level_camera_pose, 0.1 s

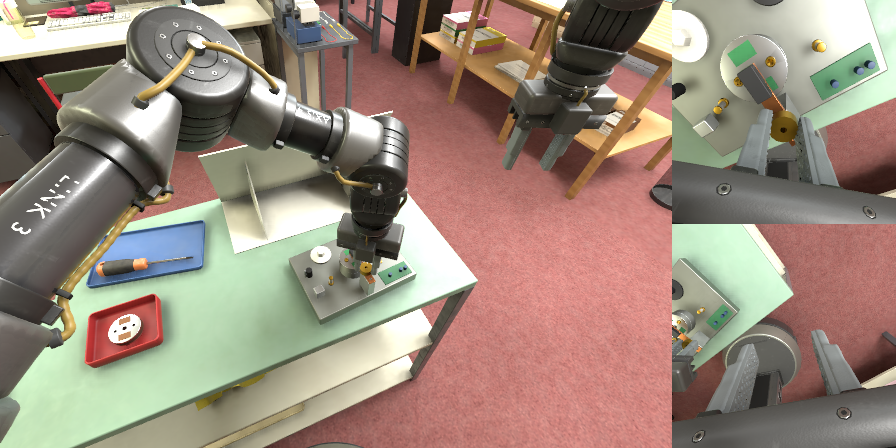R 307 328 417, 0 100 0, 100 0 -4, 50. L 60 548 364, 0 100 0, 96 0 -29, 23. Base. Camera 648, 0 76 65, 100 0 0
R577582354500600500600500496050 L515637341500600500596500471023 B500500500

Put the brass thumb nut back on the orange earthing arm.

R576582354500600500600500496050 L515637340500600500569500428000
